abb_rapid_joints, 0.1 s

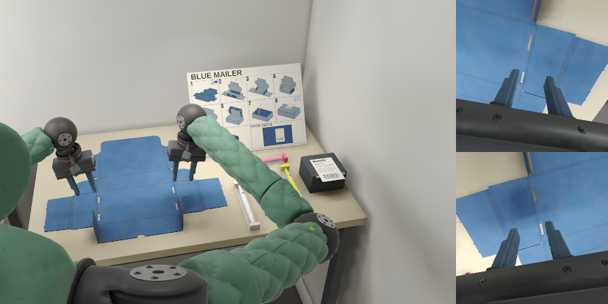R joints 56 35 -56 88 70 -96 29, 852 -188 941, -5 16 -99, -24 96 17, 41. L joints 53 34 -59 101 65 -94 69, 781 98 940, 3 -16 -99, -23 96 -16, 40. Torso joints 773. Base. Camera -293 -334 1880, 81 1 -59, 2 -100 2
T_ROB_R: MoveAbsJ [55.9,35.2,-56.1,88.3,70.1,-95.8,29.4], vmax, fine, tool0;
T_ROB_R: g_MoveTo 40.5;
T_ROB_L: MoveAbsJ [53.2,33.5,-58.5,100.7,64.6,-94.2,69.4], vmax, fine, tool0;
T_ROB_L: g_MoveTo 39.7;
Set_torso [773.1];
Set_base [0.0,0.0,0.0];

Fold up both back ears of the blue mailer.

T_ROB_R: MoveAbsJ [58.1,31.8,-57.9,79.3,68.0,-93.5,24.5], vmax, fine, tool0;
T_ROB_L: MoveAbsJ [54.2,33.1,-59.1,94.0,63.8,-92.9,64.1], vmax, fine, tool0;
Set_torso [772.1];
Set_base [0.1,0.0,0.0];
